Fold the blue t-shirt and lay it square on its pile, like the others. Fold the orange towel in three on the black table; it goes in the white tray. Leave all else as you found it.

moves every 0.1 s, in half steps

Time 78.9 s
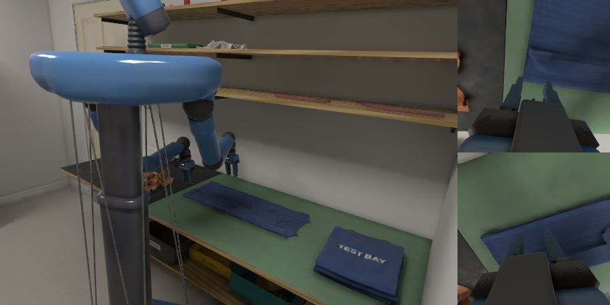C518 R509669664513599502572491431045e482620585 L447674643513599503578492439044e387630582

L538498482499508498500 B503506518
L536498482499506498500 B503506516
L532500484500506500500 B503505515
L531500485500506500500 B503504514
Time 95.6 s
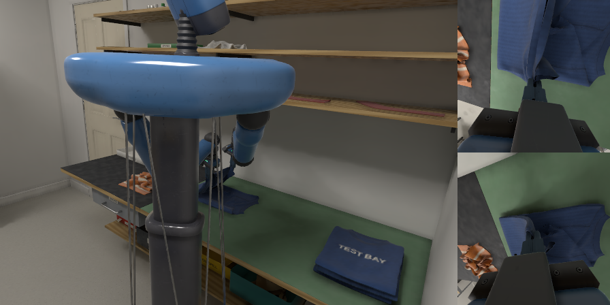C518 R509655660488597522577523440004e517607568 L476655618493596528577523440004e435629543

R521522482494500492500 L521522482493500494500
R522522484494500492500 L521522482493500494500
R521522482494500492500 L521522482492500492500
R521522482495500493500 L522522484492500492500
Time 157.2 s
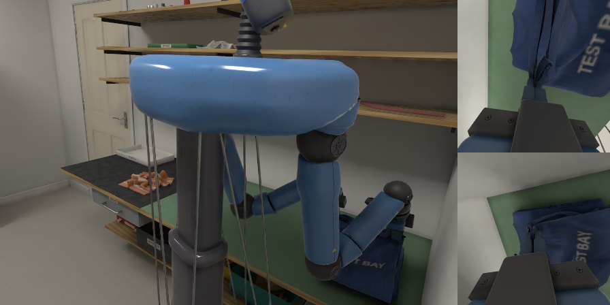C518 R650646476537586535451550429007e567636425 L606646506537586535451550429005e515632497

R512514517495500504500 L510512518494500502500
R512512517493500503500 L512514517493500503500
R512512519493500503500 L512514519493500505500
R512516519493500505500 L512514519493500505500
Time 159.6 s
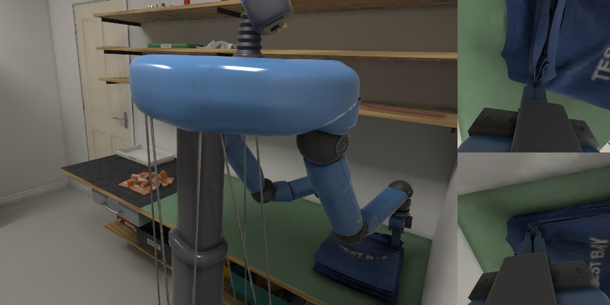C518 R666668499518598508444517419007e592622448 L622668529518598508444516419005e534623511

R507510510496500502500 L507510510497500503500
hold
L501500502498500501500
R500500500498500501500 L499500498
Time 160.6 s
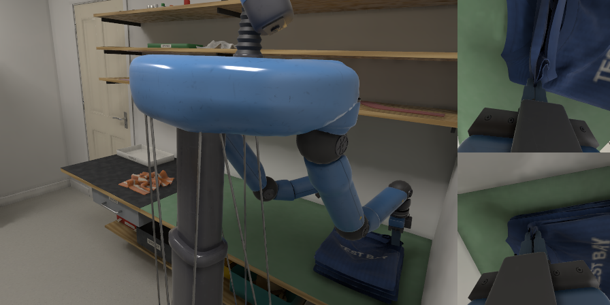C518 R667669501517598505444514418007e594620449 L623670531516599505444514418005e536621512

hold
L500500500
hold
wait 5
R502502504 L502502504
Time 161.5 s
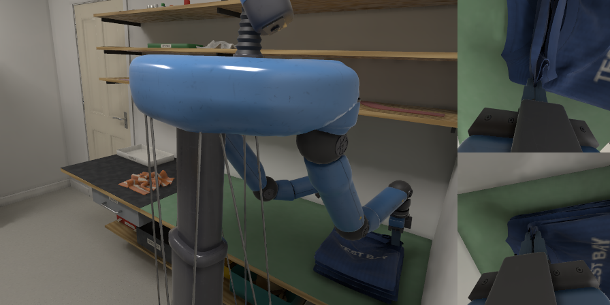C518 R667669501517598505444514418007e594620449 L623670531516599505444514418005e536621512

R502504506499500503500 L502504506498500501500
R506506508497500503500 L504506509494500502500
R507508510494500502500 L505506511495500504500
R505506511494500502500 L507506510497500503500
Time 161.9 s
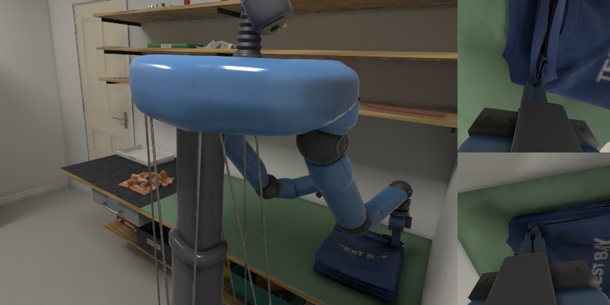C518 R668671503514599502444510418007e596618452 L624671533514599503444510418005e538620514

R504506509497500503500 L504508509496500502500
R506506508497500503500 L504506509494500502500
R506506508494500502500 L507506510495500504500
R507506510 L507508510497500503500
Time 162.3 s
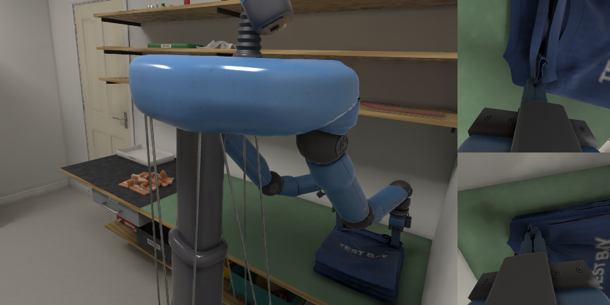C518 R669673505512599499444506418007e599614455 L626673535512599499443506418005e541617516

R507508510496500502500 L505508511496500502500
R506506508497500503500 L504506509496500502500
R503506507497500503500 L503504507
L502502504498500501500
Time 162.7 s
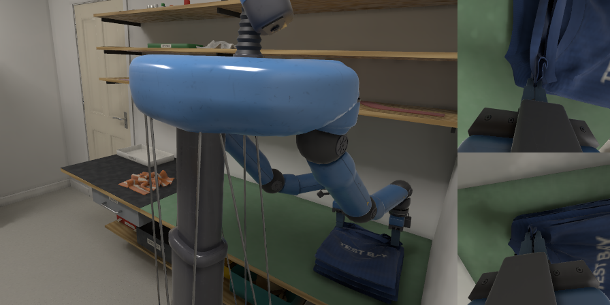C518 R670674506510599497444503418007e602610458 L626674537511599497443504418005e543615517

L501502502
R501500502
hold
hold
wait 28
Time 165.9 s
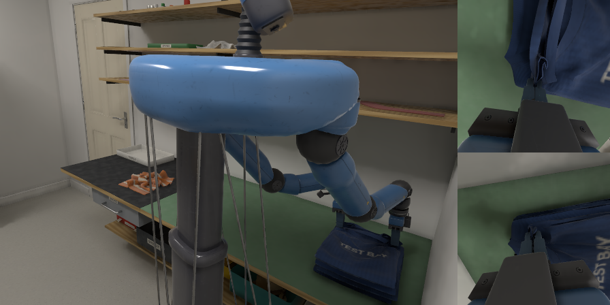C518 R670674506510599497444503418007e602610458 L626674537511599497443503418005e543615518

R501500502502500499510 L501500502502500499510
R503500503501500497508 L502500504
R503502503 L504500505502500499500
R504500505502500499516 L505500507502500499518
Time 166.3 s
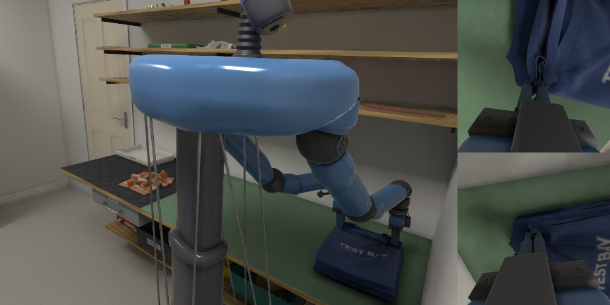C518 R671674507511599498444504418016e602610458 L627674538511599498443505418020e543615518

R506500508 L505500507502500499500
R505500507502500499515 L505498507502500499508
R505498507503500497500 L503498507502500499500
R505496507503500497509 L503498507504500498500
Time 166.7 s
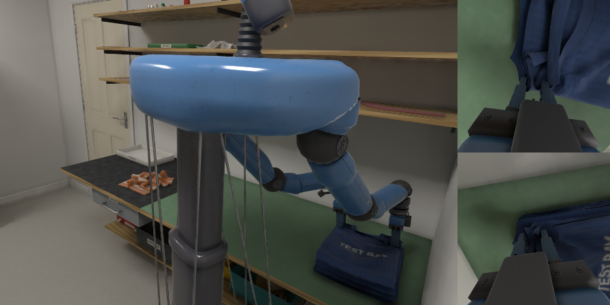C518 R672674509513599499444507418032e603609459 L628674539512599499444506418031e544614518

R507496510506500498500 L506496508505500496500
R508494514507500495500 L509494511507500495500
R511494515508500494500 L511494515508500494500
R512494517510500493500 L512492517510500493500
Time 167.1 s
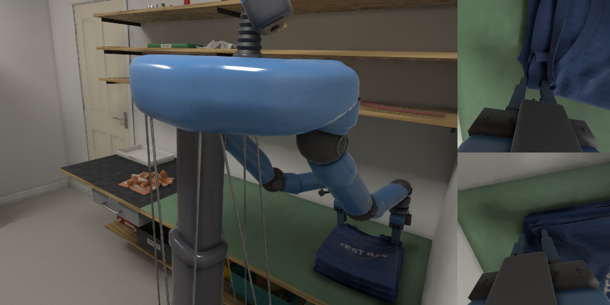C518 R674673512516599505444513418032e603609459 L630673542516599505444513418031e544614518

R512492519510500493500 L512492519510500493500
R512490519510500493500 L513490521510500493500
R513490521510500493500 L513490521510500493500
R513492521508500492500 L515492520509500492500
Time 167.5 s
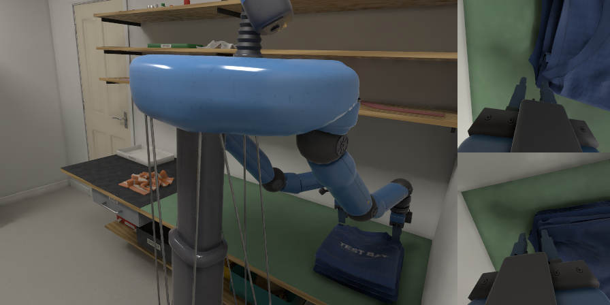C518 R677671516521597512445522420032e603609459 L633671547521597513445522420031e544614518

R513492521508500492500 L514494518508500492500
R513492521510500493500 L513494521510500493500
R512492519510500493500 L512492519510500493500
R511492515510500493500 L511490515508500494500
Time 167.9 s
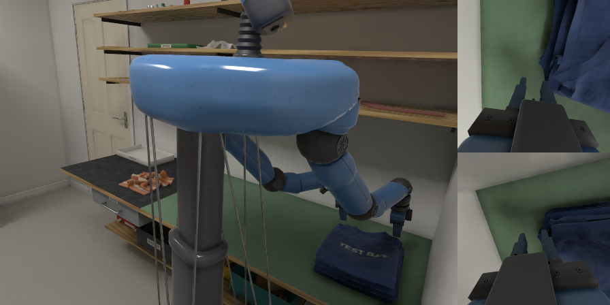C518 R680669520525595518446530421032e603609459 L636670551525595518446530421031e544614518

R507488510508500494500 L507486512508500494500
R505484507505500496500 L505484507507500495500
R504478505504500498500 L502480504
R503472503504500498500 L502472504502500499500
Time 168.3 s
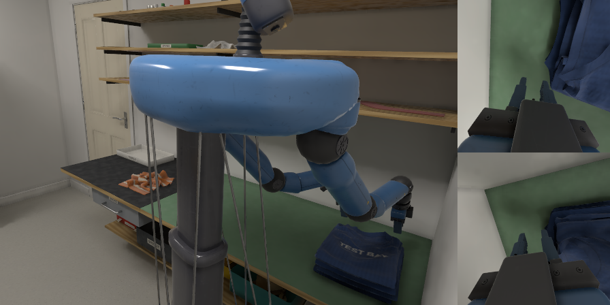C518 R681665522528593523447535423032e602609458 L637665553528593523447535423031e544614518

R501466502 L502466504502500499500
R501462502502500499500 L501462502502500499500
R501456502 L500456500504500498500
R500456500501500497500 L500456500
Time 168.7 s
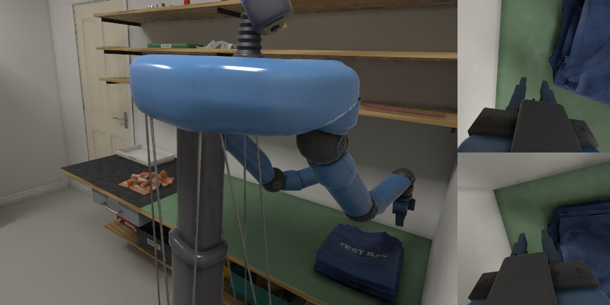C518 R682656523529592524447537423032e602610458 L638656553529592525447537424031e544614518

R500472500 L500474500
hold
L500500500
hold
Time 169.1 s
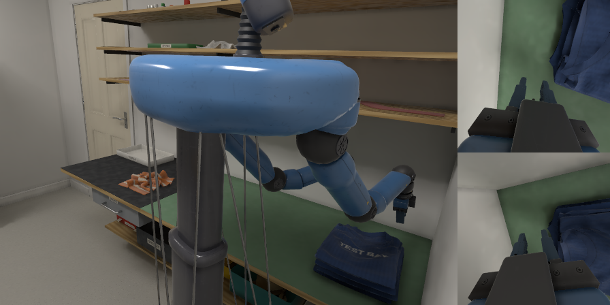C518 R682654523530592524448537423032e602610458 L638654553529592525447537424031e544614518

hold
hold
B498502500
B492507501
B484514502
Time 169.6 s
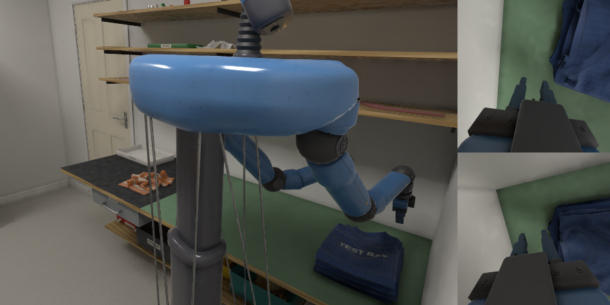C518 R680655523530592525448537423032e600610458 L636655553529592525447537424031e542613518

L494496501499500498500 B476521503
B469527504
B463532504
B460535505
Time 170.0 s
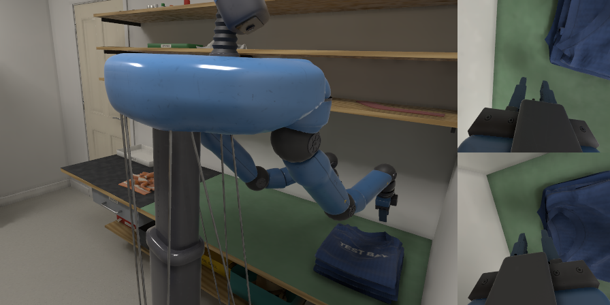C518 R662654526529592525449537423032e583610460 L617654556529592525448537423031e524614519

B459536505
B460535505
B462533504
L502500499 B466529504
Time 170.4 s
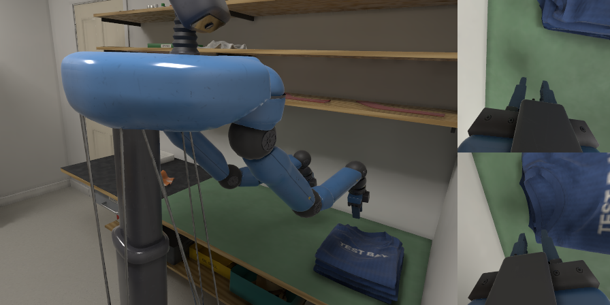C518 R636654529529592525450537422032e559610463 L591654559529592525450537422031e499614521

B471525504
B478520503
R504502500501500502500 B485513502
B494505501
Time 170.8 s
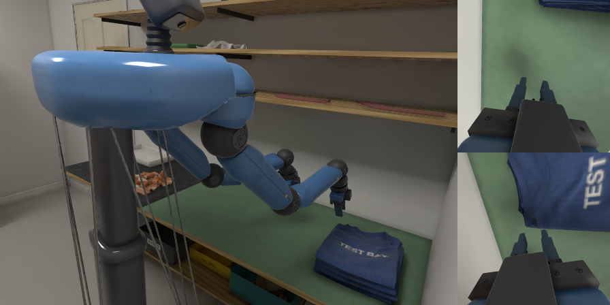C518 R621653531529592526451538422032e545610464 L576654560529592526450537422031e484614522

hold
hold
hold
hold
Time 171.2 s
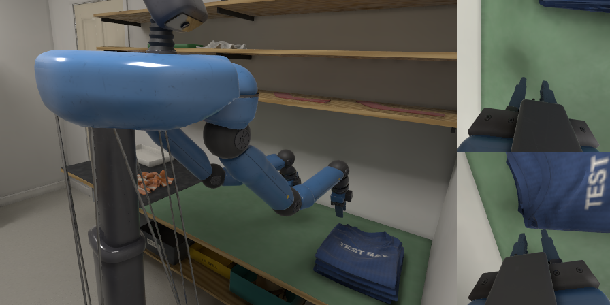C518 R622655531528592526450537422032e545610464 L577655560528592526450537422031e484614522

hold
hold
hold
hold
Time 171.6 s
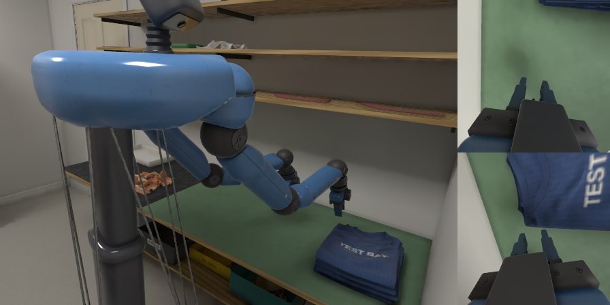C518 R621654532529592526450537422032e545610464 L576654560529592526450537422031e484614522

hold
hold
B499502500
B498505501
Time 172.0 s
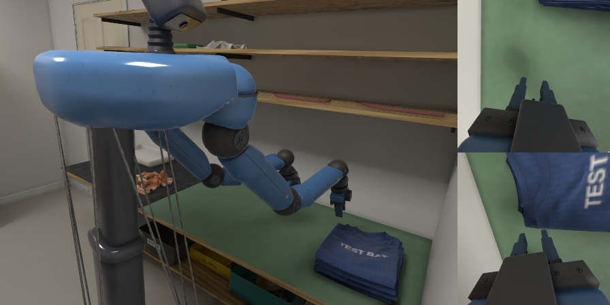C518 R621654532528592526450537422032e544610464 L576654560528592526450537422031e484614522

B497509502
B495513502
B493517503
B492520503
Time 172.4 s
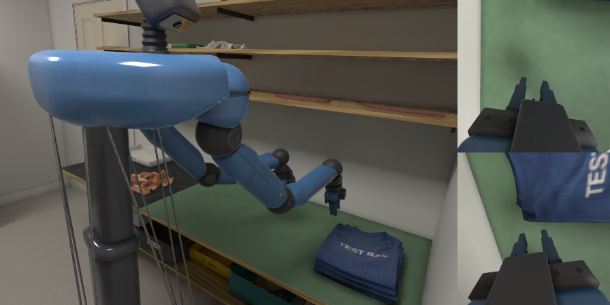C518 R616654535528592526451537421032e539610468 L570654564528592526451537421031e478614525

B491524504
B490528504
B488531505
B487534506
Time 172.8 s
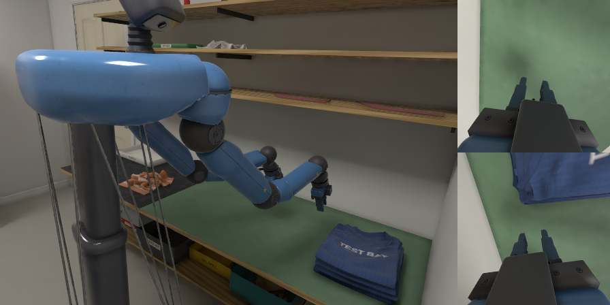C518 R603654544528592526452537421032e527610475 L557654572528592526452537421031e466614532

B486537506
B485540506
B483543507
B482545508
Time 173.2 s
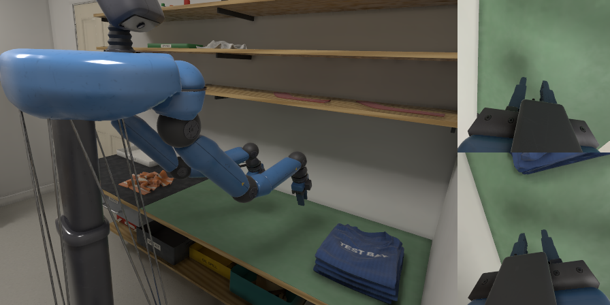C518 R587654555527592527453537420032e510610486 L541654582528592527453537420031e447614541

B482548508
B481550508
B480552508
B479553508
